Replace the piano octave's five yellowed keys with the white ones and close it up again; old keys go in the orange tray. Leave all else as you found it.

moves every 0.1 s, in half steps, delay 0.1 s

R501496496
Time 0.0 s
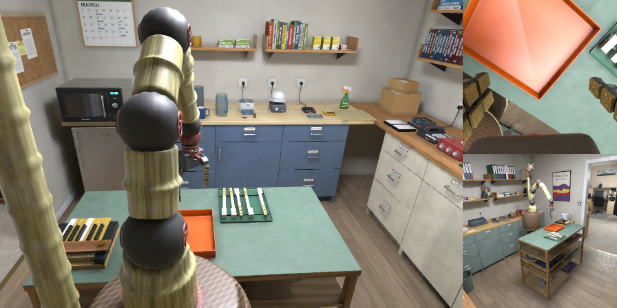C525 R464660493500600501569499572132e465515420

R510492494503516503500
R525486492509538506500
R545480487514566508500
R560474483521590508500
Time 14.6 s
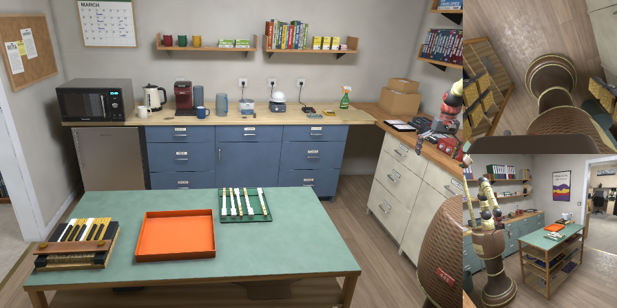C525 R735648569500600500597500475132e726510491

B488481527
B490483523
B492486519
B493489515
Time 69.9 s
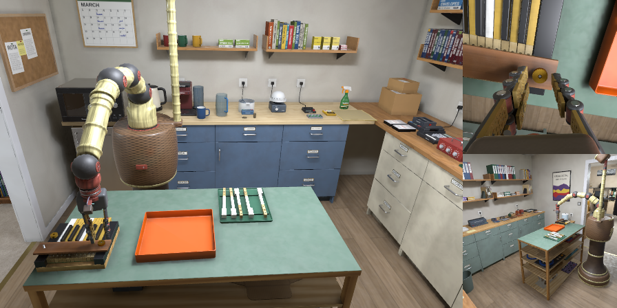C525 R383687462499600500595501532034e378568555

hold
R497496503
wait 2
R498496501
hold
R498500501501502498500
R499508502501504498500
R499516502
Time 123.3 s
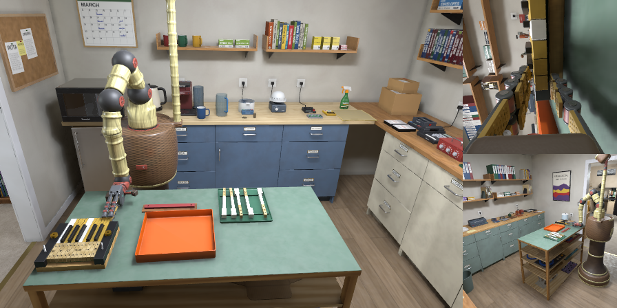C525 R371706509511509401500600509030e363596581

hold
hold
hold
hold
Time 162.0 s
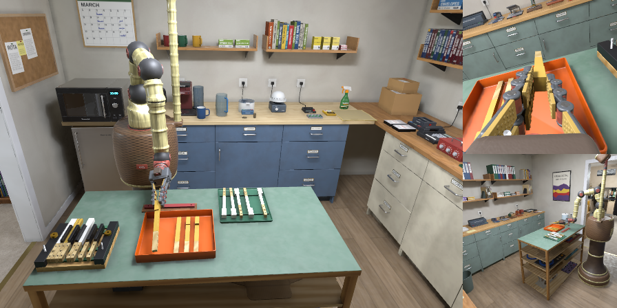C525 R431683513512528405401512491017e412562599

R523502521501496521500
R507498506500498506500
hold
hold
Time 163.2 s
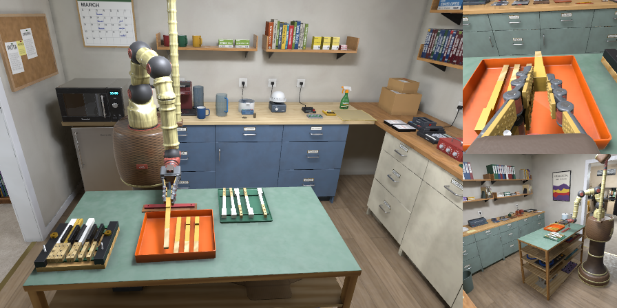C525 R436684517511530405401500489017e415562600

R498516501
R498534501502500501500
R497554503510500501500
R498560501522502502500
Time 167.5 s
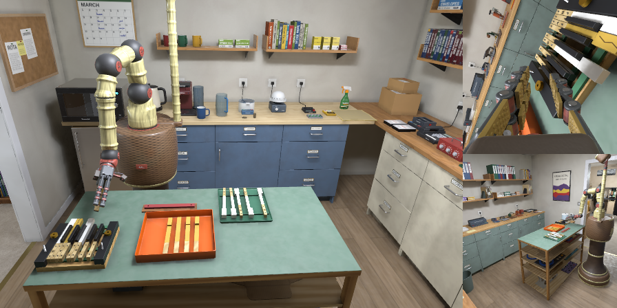C525 R358686508512530405461589523030e352565594

R412544549481514447500
R436556537482510460500
R466560520486506476500
R486558507491504487500
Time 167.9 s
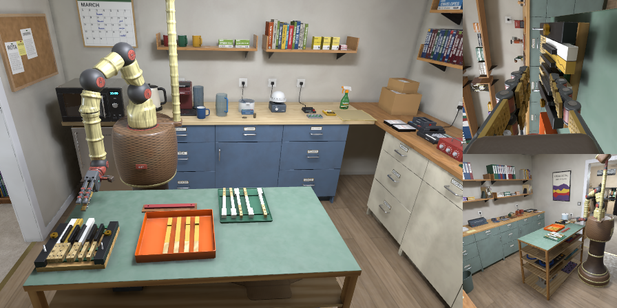C525 R341696516512514402495599513030e337585593

R499546498493502496500
R501534496
R501516496498502501500
hold
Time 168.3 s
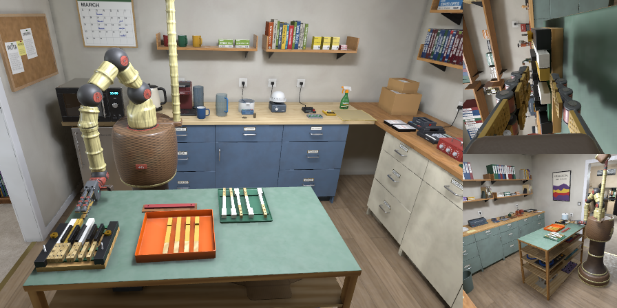C525 R340705515512509401499600509030e336596591

hold
hold
hold
hold
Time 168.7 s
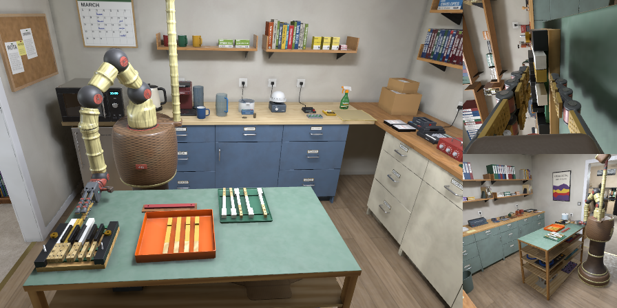C525 R340705515511509401499600509030e336596591

R504496501
R506496502
hold
hold
hold
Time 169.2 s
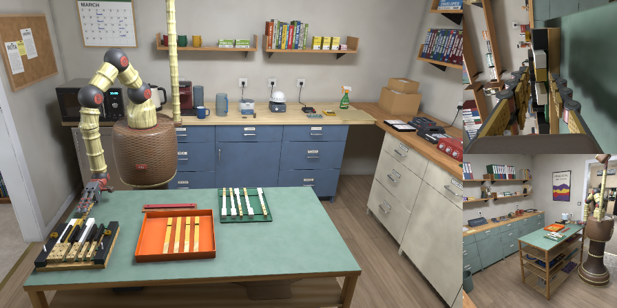C525 R341705515511509401499600509030e337595591

R501498496
R503500488
R503500480
R504498476
R505496474
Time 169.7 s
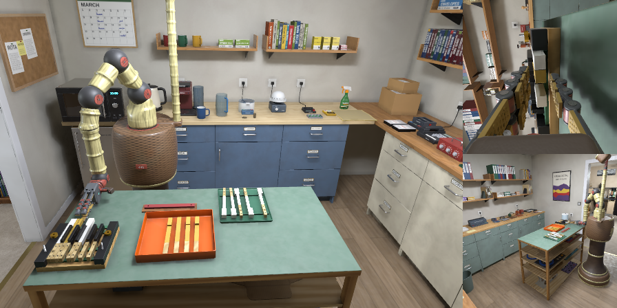C525 R341706512511509401499600509030e338596589

R505498474501500498500
R503498480
R504496486501500498481
R503496495500500500500
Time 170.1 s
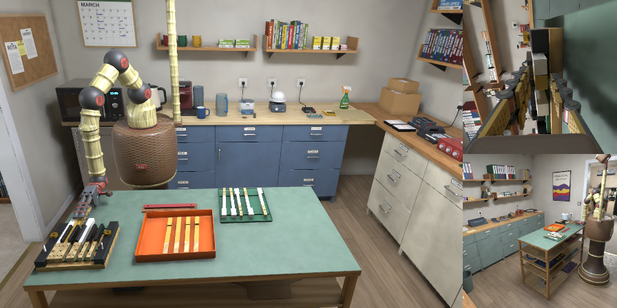C525 R341706507511509401500600509030e339597587

R502496499
R502498501
hold
hold
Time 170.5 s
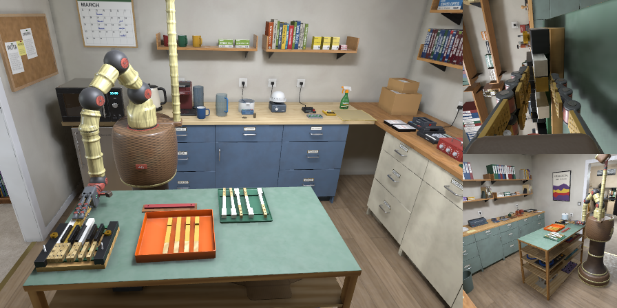C525 R342706506511509401500600509024e340597587

R501496502
hold
hold
hold
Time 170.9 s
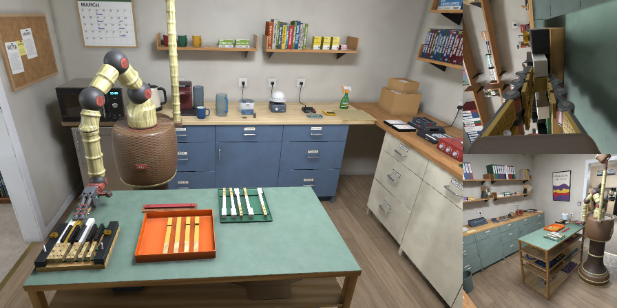C525 R342706506511509401500600509018e339597587

hold
R501498504
hold
hold
hold
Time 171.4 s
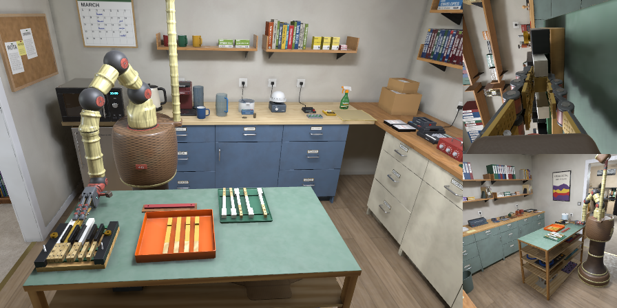C525 R342706506511508401500600508018e339597587

R501492502498500501500
R501488502494500500500
R501482502492500500500
R501472502492500500500
R501460502492500500490
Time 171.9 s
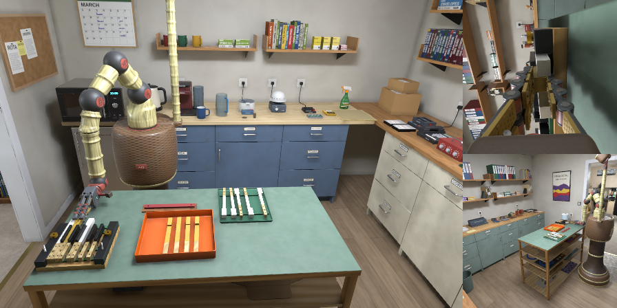C525 R342704506511504401500600504017e339598587

R504452501
R511444499497500503500
R522440494497498510500
R549444488498496522500
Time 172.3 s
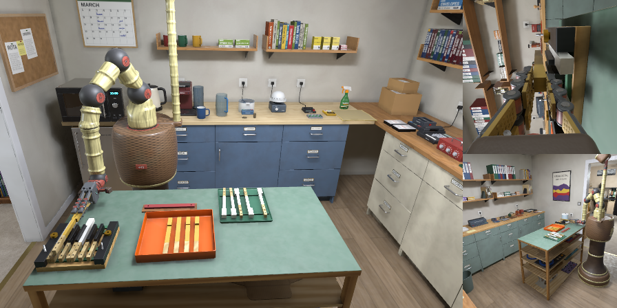C525 R343695506511502401498600502017e342589588

R575452483499494535500e562452502
R607466479502492548500
R630474479501490558500
R640484486501488565500
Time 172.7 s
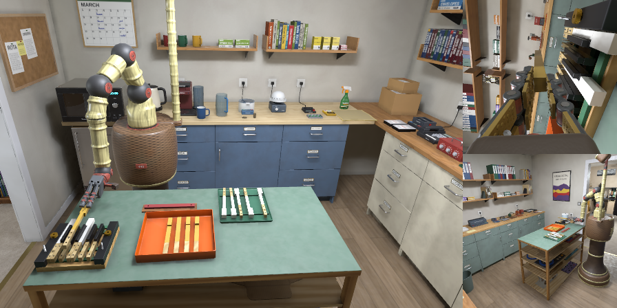C525 R360686502514506401471596501017e357579588

R640482494502488569500
R639484506502488569500
R638486516502486571500
R637492530503486575500
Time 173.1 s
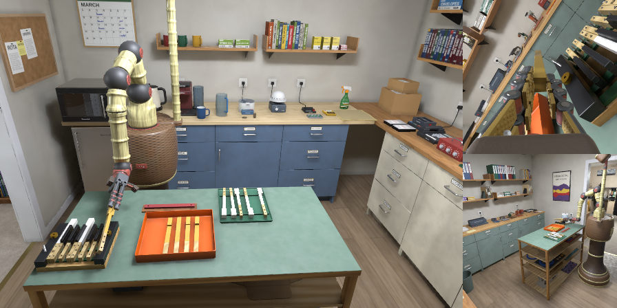C525 R389684501516515402430571499017e379571590

R632496540502486577500
R623498550503486575500
R607500556502486571500
R584500551501490558500
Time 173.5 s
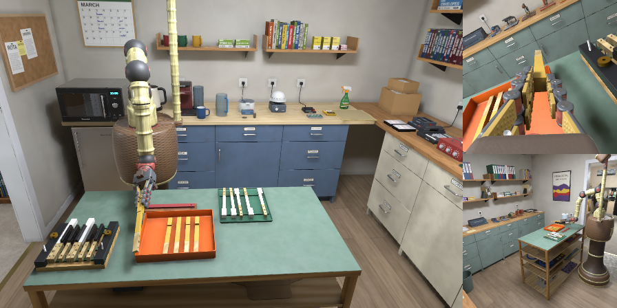C525 R416684509514525404404526493017e399564598

R558500540501492542500
R529498522500496523500
R508496508500498508500
hold
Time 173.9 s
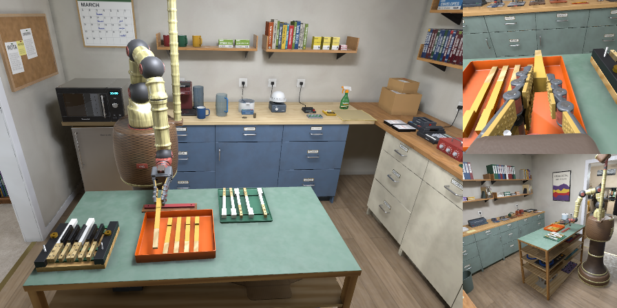C525 R427684516510529405401500489017e407562601

R496496501
hold
hold
R498496501
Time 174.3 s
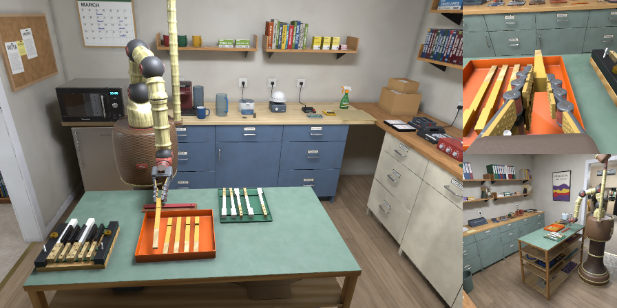C525 R426684516511529405401500489017e407562601

R496496501
hold
hold
hold
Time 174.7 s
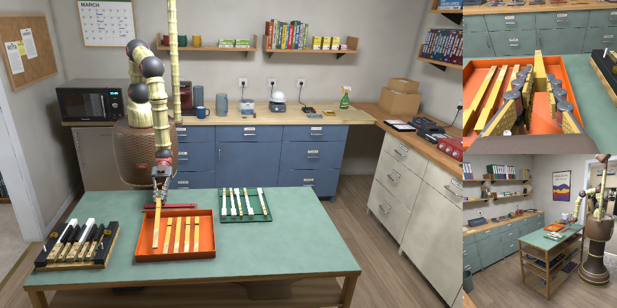C525 R426684516511529405401500489017e407562601

R498514501500500500500
R498532501502500501500
R495552503512500501500
R496558501522500502500
R496556501538500504500
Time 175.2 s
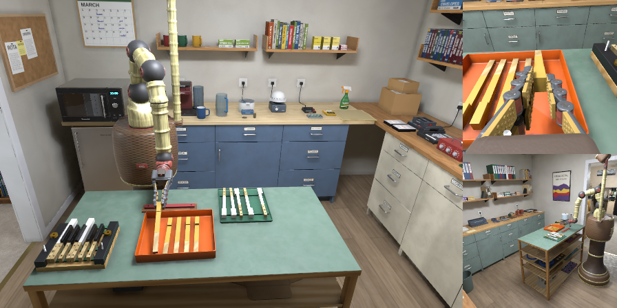C525 R426692516510535407401500489017e408567598

R497552503552500506500
R497542503564500507500
R497534503566500507500
R498524501557500505500
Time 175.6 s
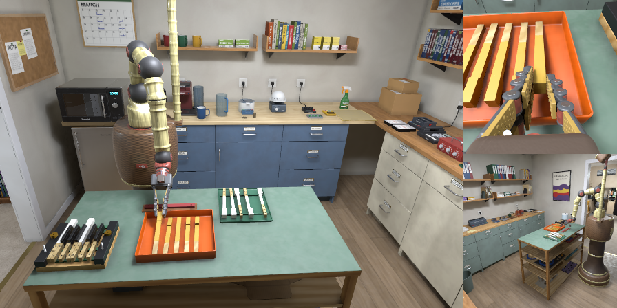C525 R426703515508564424401500489017e405558594

R499518502545500504512
R499510502526500503500
R499500502512500501500
hold
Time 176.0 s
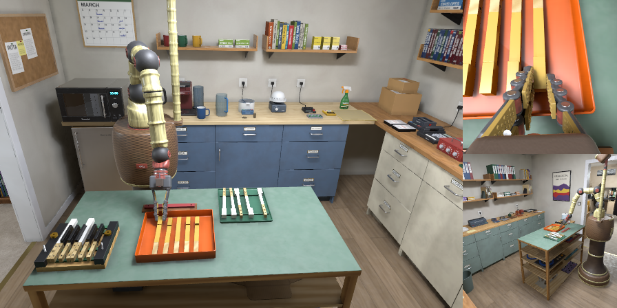C525 R426707515506581442401500489017e404554591

hold
hold
hold
hold
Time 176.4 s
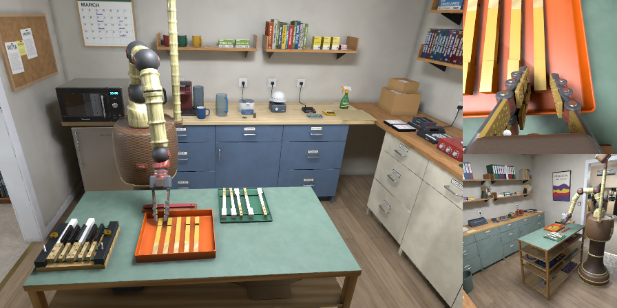C525 R426707515506582443401500489029e404553591

hold
R498478506496500499500
R499458510490498499500
R503438513485494502500
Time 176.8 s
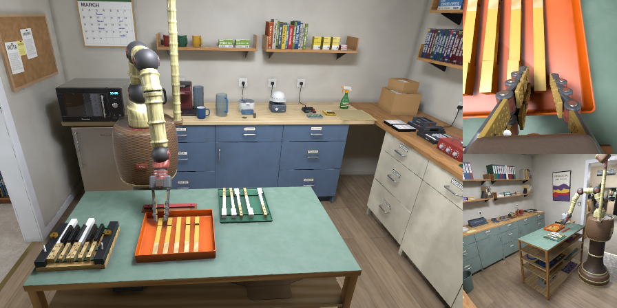C525 R426704515507581442401500489030e404551593

R510434515483484508500
R528442510480466520500
R547456504477448533500
R569472498473428547500
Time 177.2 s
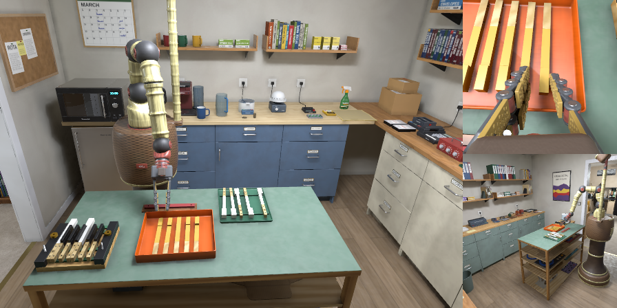C525 R430693518510574433404489473030e405545599

R582482495473416555500
R589488499469412560500
R592490504465412561500
R595488509461412562500
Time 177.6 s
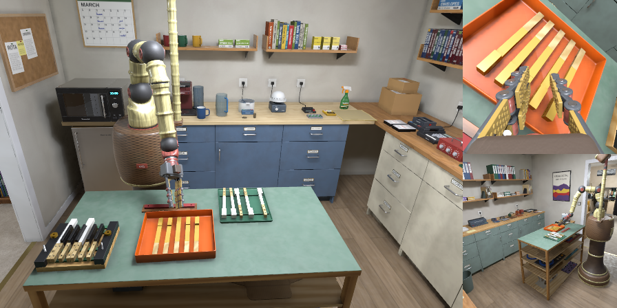C525 R447690517523566428446447435030e412547598

R596488513458412563500
R594488519454414562500
R596488521450418561500
R596488528447420560500
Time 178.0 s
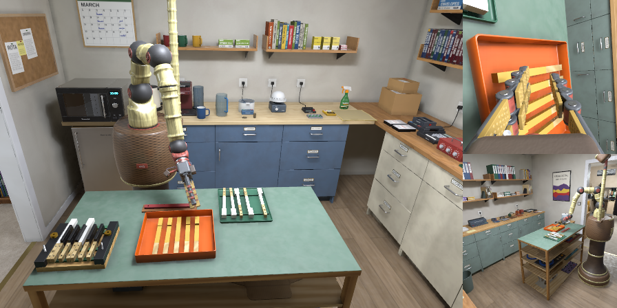C525 R467688520539558428517419444030e419551599

R598488530445420560500
R592490535448424556500
R586490535454430554500
R564498532476442552500
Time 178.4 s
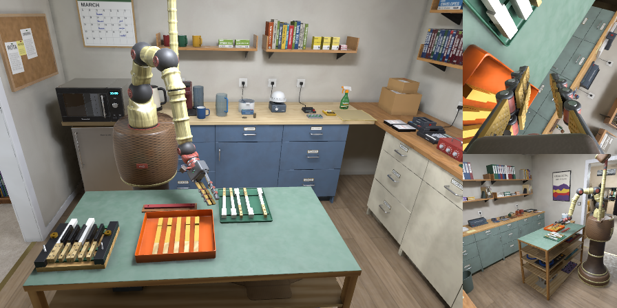C525 R487686526554551432567426498030e425554600

R543502524501458552500
R521508514528476551500
R506510508544488551500
R498512508549496548500
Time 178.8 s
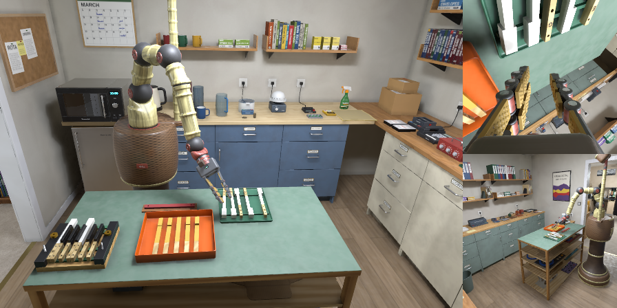C525 R496688530548572450587454516030e427546601

R494510507548500544500
R494510507544502543500
R492512506546502543500
R492516506544502543500
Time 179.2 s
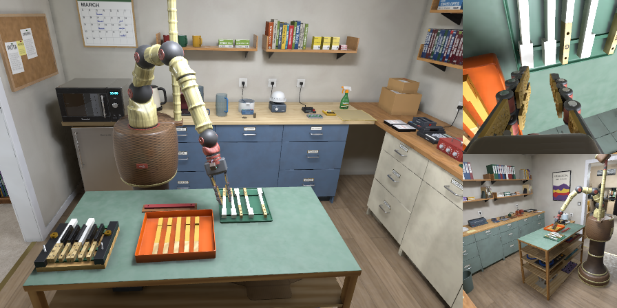C525 R495691531521595477598480506030e433548595

R492518506537502533500
R495516505523500521500
R495508505512500509500
R495498505
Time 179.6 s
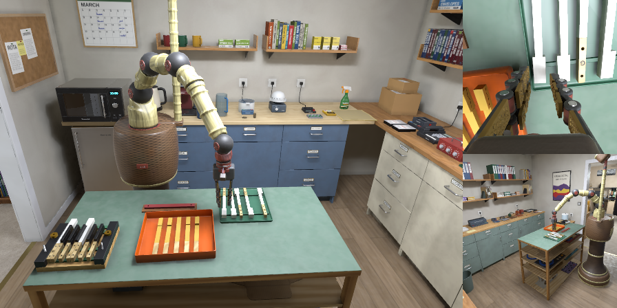C525 R495695531501600500600499504030e438557589

hold
hold
R500510500
R501524498
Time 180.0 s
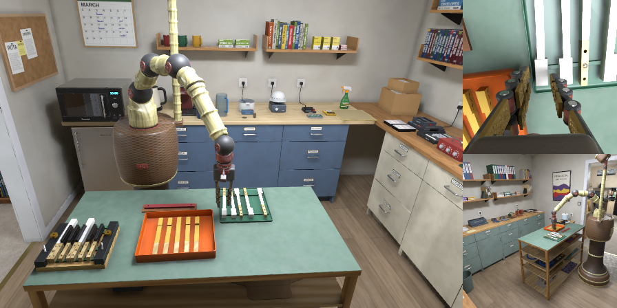C525 R494695531500600500600500504030e439558589

R501536498499500502500
R501536498
R499528502498502499500
R497520503498502499485
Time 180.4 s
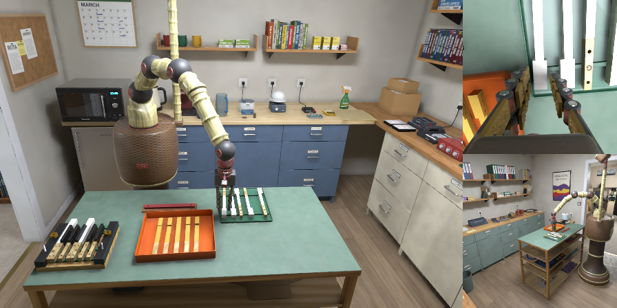C525 R495703530499600500600501504030e441564587

R497508503
hold
R498498501
hold
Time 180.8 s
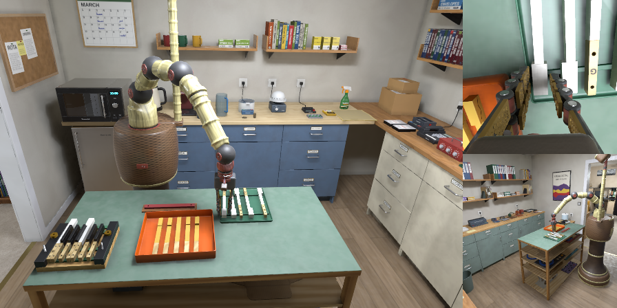C525 R495705531499600499600501503024e441565587

hold
hold
hold
R495480503501500498490
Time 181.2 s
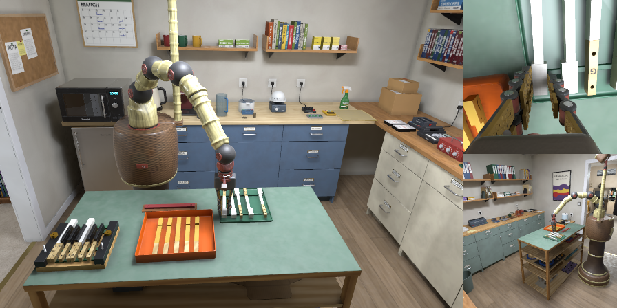C525 R495705531499600499600501503021e441565587

R489464501501504498500
R470448496500518500500
R446446492502534501500
R415450484500556500500
